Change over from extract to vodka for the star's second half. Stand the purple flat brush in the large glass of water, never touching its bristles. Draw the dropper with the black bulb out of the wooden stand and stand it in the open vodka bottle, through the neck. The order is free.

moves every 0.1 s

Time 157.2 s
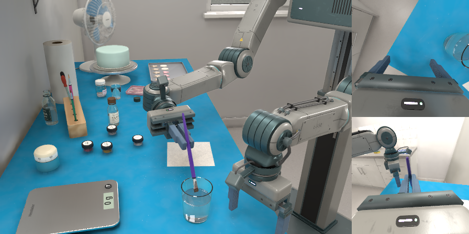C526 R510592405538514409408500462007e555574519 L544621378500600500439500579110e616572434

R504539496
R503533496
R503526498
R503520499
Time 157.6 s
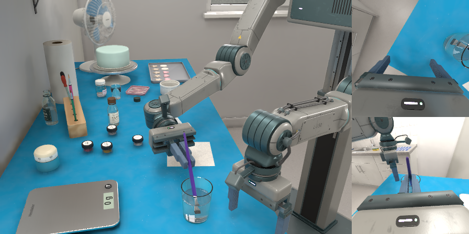C526 R511603404538514408408500462007e553571517 L544621378500600500439500579110e616572434

R502514500
R502509500500500500523
hold
R501501501
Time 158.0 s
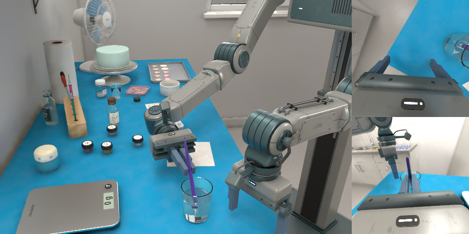C526 R511606403538514408408500462008e551569516 L544621378500600500439500579110e616572434

hold
hold
hold
hold
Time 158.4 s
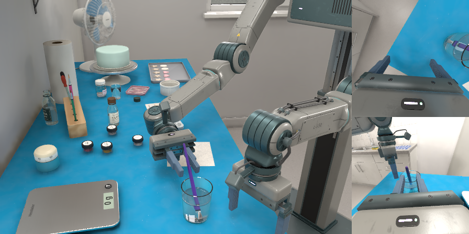C526 R511606403538514408408500462030e551569515 L544621378500600500439500579110e616572434

hold
hold
hold
R502497503
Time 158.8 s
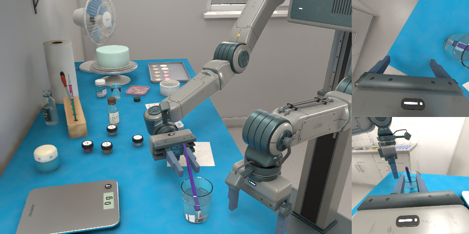C526 R511606403538514408408500462030e551569515 L544621378500600500439500579110e616572434

hold
hold
hold
hold
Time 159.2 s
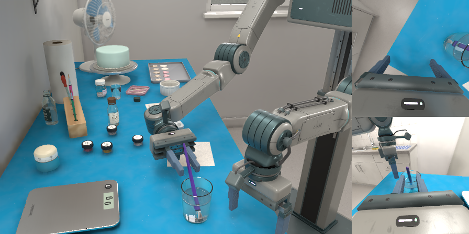C526 R511606404538514408408500462030e551570516 L544621378500600500439500579110e616572434

R499494507
R495490514
R489484526501501500500
R482478537502503499500
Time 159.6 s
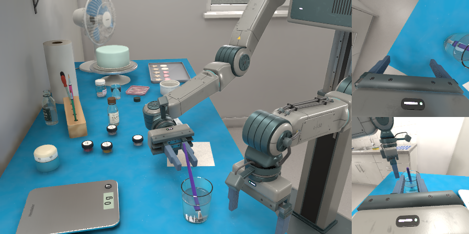C526 R510604407538515408407500462030e552572519 L544621378500600500439500579110e616572434

R472475547503508498500
R464475553504513496500
R457477557506517495500
R454477558507520495500
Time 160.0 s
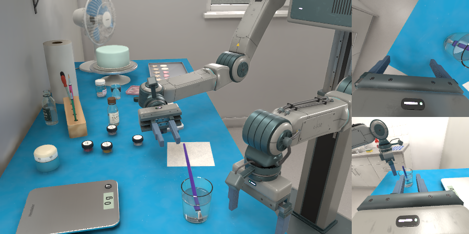C526 R498596424525519405403505475030e555582531 L544621378500600500439500579110e616572434

R452478558507521495500
R452477558507522495500
R452478559507521494500
R452478559507521494500
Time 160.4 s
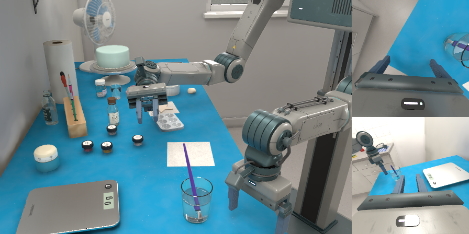C526 R485591440507525403401511496030e554587546 L544621378500600500439500579110e616572434

R452478560507521494500
R451478560507522495500
R452478560508522495500
R452478560508522495500
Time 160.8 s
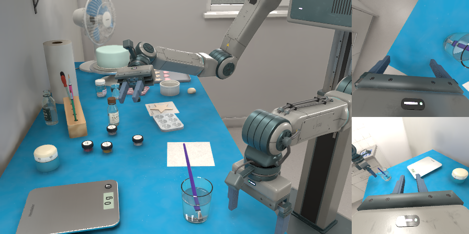C526 R467584461484534407404517523030e549588560 L544621378500600500439500579110e616572434

R452478560508522495500
R452479561508522495500
R452479561508522495500
R452479561507521495500
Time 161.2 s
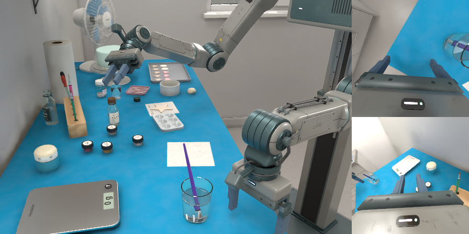C526 R452578479466544417413520546030e542584573 L544621378500600500439500579110e616572434

R453478561507521494500
R453478562507522494500
R453478562508522495500
R453478563508522495500
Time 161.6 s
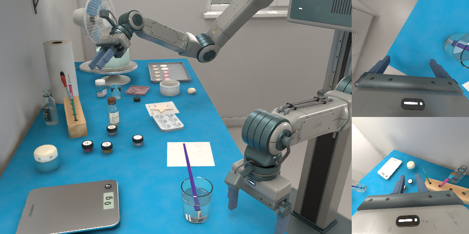C526 R439572496453551428425521563030e534578584 L544621378500600500439500579110e616572434

R454479563508522495500
R454478563508522495500
R455478563508522495500
R455478563508522495500
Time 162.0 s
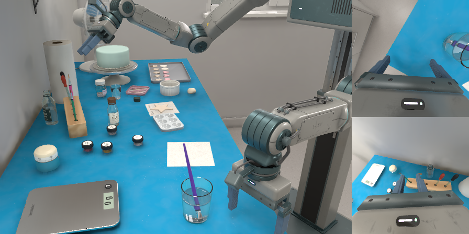C526 R423565518440561447446518582030e527569591 L544621378500600500439500579110e616572434

R455478563508522495500
R456478563508521495500
R459478560508520495500
R463480555507519495500
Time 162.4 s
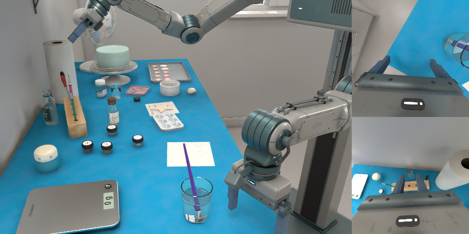C526 R409559538435568467466513593030e520560593 L544621378500600500439500579110e616572434

R471483544506515496500
R480488532504511497500
R489492519503507498500
hold
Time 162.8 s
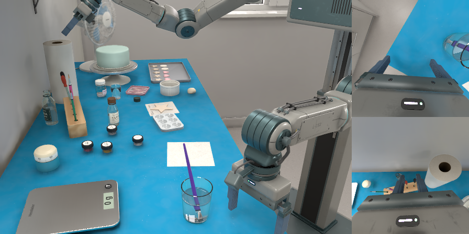C526 R402556548434572478478510597030e515554591 L544621378500600500439500579110e616572434

hold
hold
hold
hold
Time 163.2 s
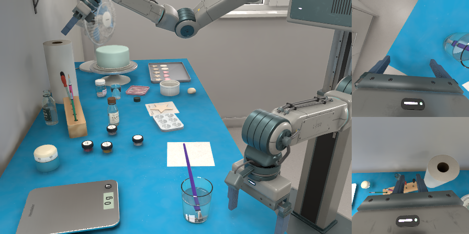C526 R401556548434572479479509597030e515554591 L544621378500600500439500579110e616572434

hold
R502498499
R503498498
hold
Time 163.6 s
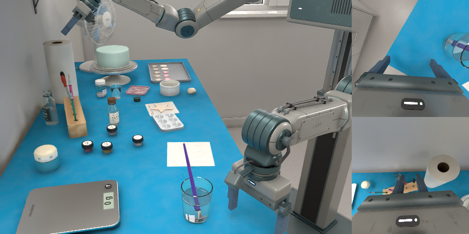C526 R402556548434572479479509597030e515554591 L544621378500600500439500579110e616572434

hold
hold
hold
R502499500
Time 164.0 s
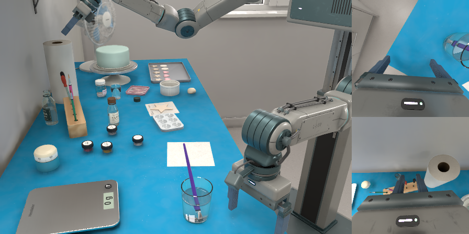C526 R402556548434572479479509597030e515554591 L544621378500600500439500579110e616572434

R502501500 L501498500
R502504500e499506497 Le498503498
R501508500e499511496 Le497508498
R501513500e499515496 Le497513498
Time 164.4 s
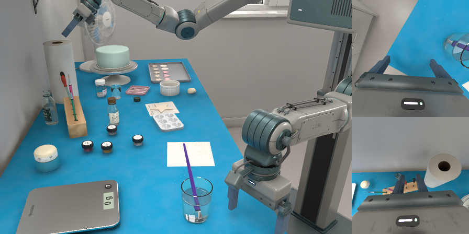C526 R402558548434572479479509597030e515555591 L544621378500600500439500579110e616573433

R501516500e499518496 Le497515498
R502519500e499521497 L501497500e496516497
R502521500e499524497 Le496519497
R502524500e499526497 Le495520496
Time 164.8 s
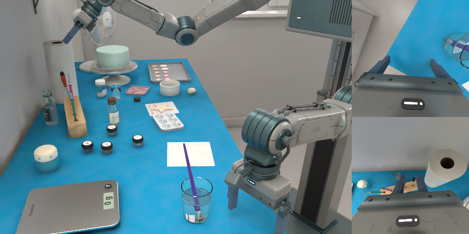C526 R402565548434572479479509597030e515561591 L544621378500600500439500579110e615579433

R502525500e499528497 Le495521496
R502527500e499529497 Le495522496
R502527499e499530497 Le494522496
R502527500e499530497 L502499500e494521495
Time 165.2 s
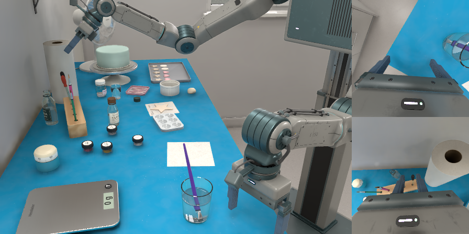C526 R402574548434572479479509597030e515570591 L544621378500600500439500579110e614586432

R501526500e499528497 Le494520495
R501525500e499527497 Le494518495
R501523500e499525497 Le494516495
R502520500e499522497 Le495514496
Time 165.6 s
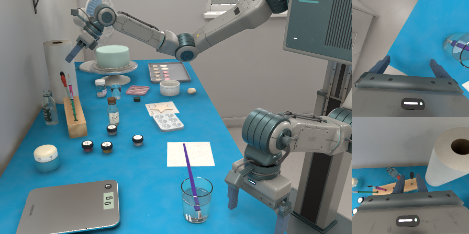C526 R402582548434572479479509597030e515579591 L544621378500600500439500579110e613593431

R502517500e500519497 L501500500e495512496
R502513500e500515497 Le496509497
R502509500e500511497
R502505500e500507497
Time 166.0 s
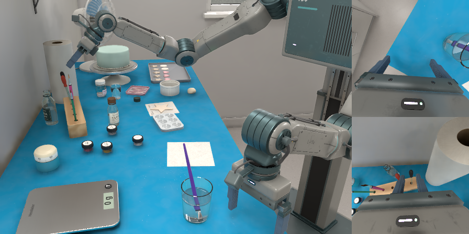C526 R402587548434572479479509597030e515584591 L544621378500600500439500579110e612597430

hold
hold
hold
R501499500
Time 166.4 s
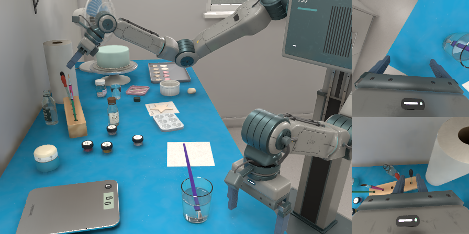C526 R402587548434572479479509597030e515585591 L544621378500600500439500579110e611597430

R497503498499500501500
R493508497
R489514495498500501500
R486516494498500501500
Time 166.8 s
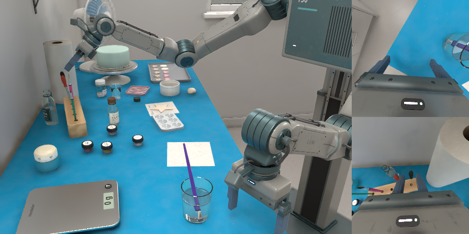C526 R399590547433571478479511597030e515585589 L544621378500600500439500579110e611597430

R486517494
R486515495 L502499500
R489511496499500500500
R493507497
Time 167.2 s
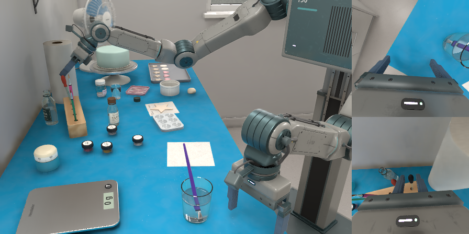C526 R394595545433571477479512597030e514585585 L544621378500600500439500579110e611597430

R497504498
hold
hold
R501498500500500501479
